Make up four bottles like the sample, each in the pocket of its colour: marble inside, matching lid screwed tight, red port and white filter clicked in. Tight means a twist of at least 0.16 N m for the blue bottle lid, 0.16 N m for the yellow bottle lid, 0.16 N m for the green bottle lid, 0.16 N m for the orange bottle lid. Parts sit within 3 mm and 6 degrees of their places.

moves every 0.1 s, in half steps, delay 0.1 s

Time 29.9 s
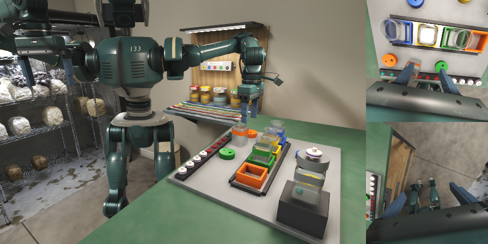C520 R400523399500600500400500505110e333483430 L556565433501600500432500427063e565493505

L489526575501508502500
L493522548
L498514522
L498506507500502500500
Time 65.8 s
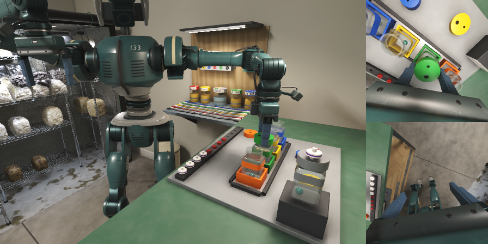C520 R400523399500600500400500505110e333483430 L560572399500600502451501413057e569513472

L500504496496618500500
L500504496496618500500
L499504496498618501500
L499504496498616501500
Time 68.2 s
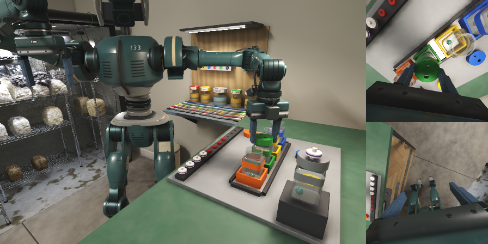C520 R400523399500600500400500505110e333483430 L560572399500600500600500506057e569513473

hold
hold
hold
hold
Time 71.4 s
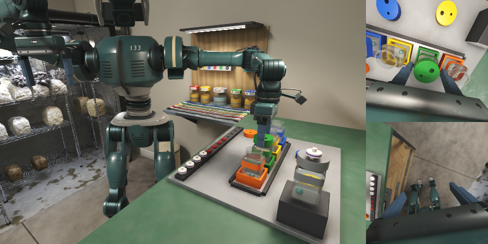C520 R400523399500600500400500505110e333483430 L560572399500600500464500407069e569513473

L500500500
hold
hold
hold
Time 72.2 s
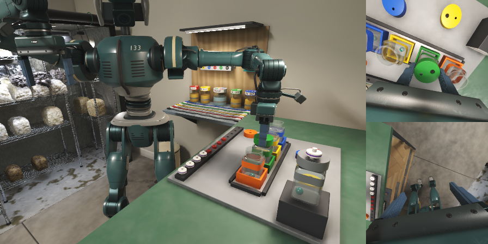C520 R400523399500600500400500505110e333483430 L560572399500600500442500418057e569513473

L500502500499610498500
L500502500499616498500
L500502500499618498500
L499502498499618498500
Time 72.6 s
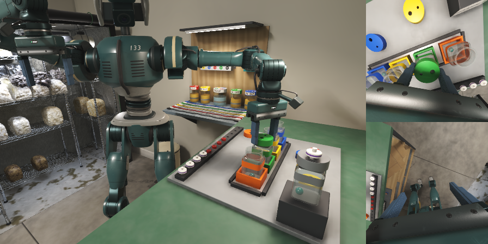C520 R400523399500600500400500505110e333483430 L560573399500600500401500486057e569513473

L499502498499616498500
L499502498497616499500
L501502497497616499500
L501502497497616499500
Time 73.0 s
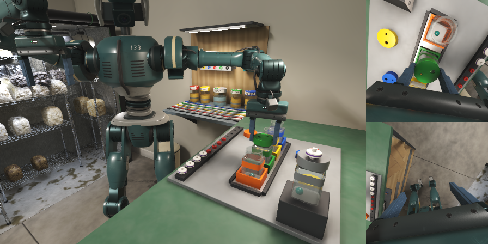C520 R400523399500600500400500505110e333483430 L560573399500600501423500564057e569513473

L501502497497616499500
L501502497497616499500
L501502497497616499500
L499502498497616499500
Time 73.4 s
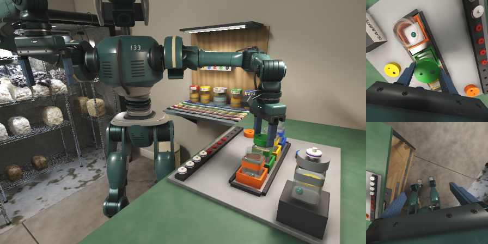C520 R400523399500600500400500505110e333483430 L560573399500600501495499600057e569513473

L499502498497616499500
L499502498497616499500
L499504496498616501500
L499504496498616501500
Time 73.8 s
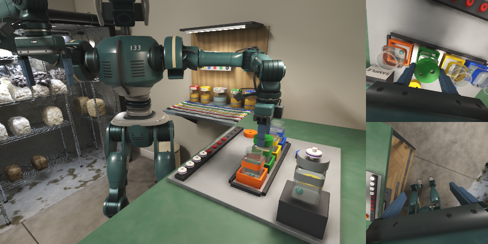C520 R400523399500600500400500505110e333483430 L560573399501600501570499571057e569514473

L499502496496610501500
L499502496496600501500
L497502499498576501504
L499502498500544500500
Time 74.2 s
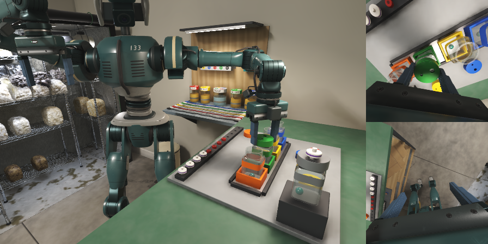C520 R400523399500600500400500505110e333483430 L560573399501600500600499510058e569513473

hold
hold
hold
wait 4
L499502498500502500513
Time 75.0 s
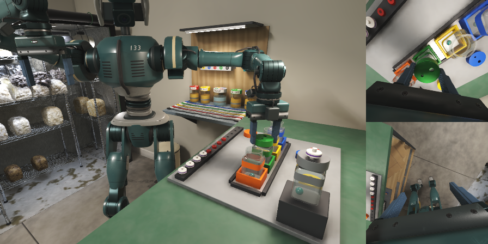C520 R400523399500600500400500505110e333483430 L560573399500600500600500507057e569513473

hold
L501500502500502500500
hold
L501492502500500500503
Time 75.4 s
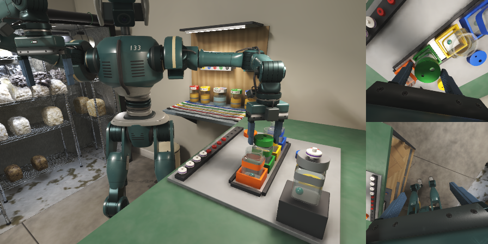C520 R400523399500600500400500505110e333483430 L560573399500600500600500505070e569513473

L500476500
L503464497
L508464493500496500500
L519474482500480500500
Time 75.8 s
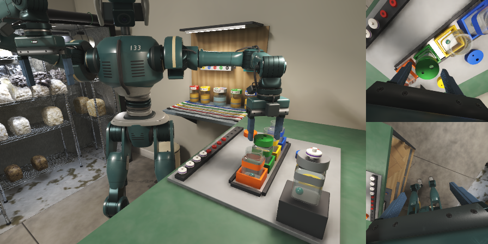C520 R400523399500600500400500505110e333483430 L560567398500600500600500506073e569513473

L535486469500450500500e495522470
L549500455501420502500
L561510446501400502500
L564522443500392500500
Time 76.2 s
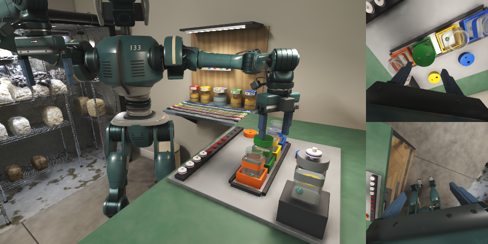C520 R400523399500600500400500505110e333483430 L568566391500600500589500546073e567520464

L564530443500388500500
L561542446500388500500
L554556451500388500500
L544566459499390498500
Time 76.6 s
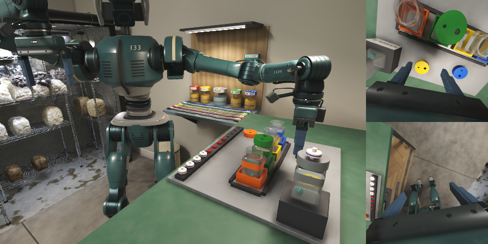C520 R400523399500600500400500505110e333483430 L581573380499600501529500596073e560527450

L533572470499396498500
L521566483499412498500
L512552491500434500500
L505534496500460500500
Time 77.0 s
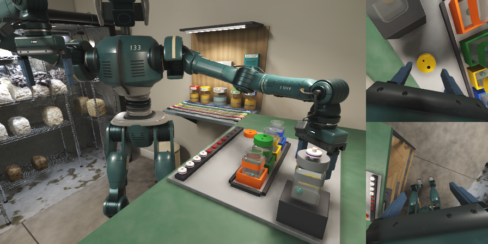C520 R400523399500600500400500505110e333483430 L587587375500600501461499592073e554531442

L501514497499482498500
hold
L503500501
hold
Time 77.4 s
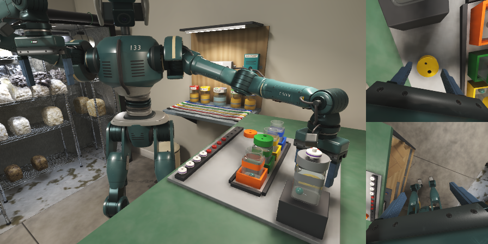C520 R400523399500600500400500505110e333483430 L587589374500600500450500587073e554532442

hold
L499516503
L500530504
L500532504
